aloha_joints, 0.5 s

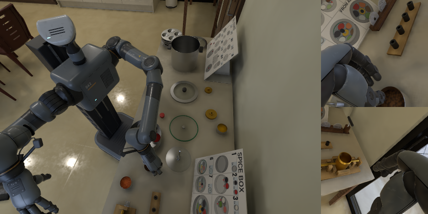R joints -33 75 70 134 78 -103 50, 354 -486 308, 0 0 -100, 83 -55 0, 96, tips 17 -13 122, 29 106 123, 6 107 125, -18 107 121. L joints 98 12 -87 63 -111 58 -118, 570 -212 67, 0 0 -100, -95 31 0, 18, tips 17 -29 124, 25 -64 125, 6 -64 125, -13 -40 66. Torso joints 561. Base. Camera 727 -327 898, -31 45 -84, 87 50 -5
[1.706, 0.214, -1.514, 1.099, -1.932, 1.019, -2.054, 0.19, 0.017, -0.029, 0.124, 0.025, -0.064, 0.125, 0.006, -0.064, 0.125, -0.013, -0.040, 0.066, -0.571, 1.309, 1.226, 2.342, 1.360, -1.803, 0.867, 1.00, 0.017, -0.013, 0.122, 0.029, 0.106, 0.123, 0.006, 0.107, 0.125, -0.018, 0.107, 0.121, 0.561, 0.000, 0.000, 0.000]

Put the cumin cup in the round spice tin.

[1.677, 0.188, -1.541, 1.080, -1.961, 0.988, -2.032, 0.10, 0.018, -0.036, 0.122, 0.025, -0.060, 0.124, 0.006, -0.061, 0.124, -0.013, -0.041, 0.066, -0.571, 1.309, 1.226, 2.342, 1.360, -1.803, 0.867, 1.00, 0.017, -0.013, 0.122, 0.029, 0.106, 0.124, 0.006, 0.107, 0.125, -0.018, 0.107, 0.121, 0.561, 0.000, 0.000, 0.000]
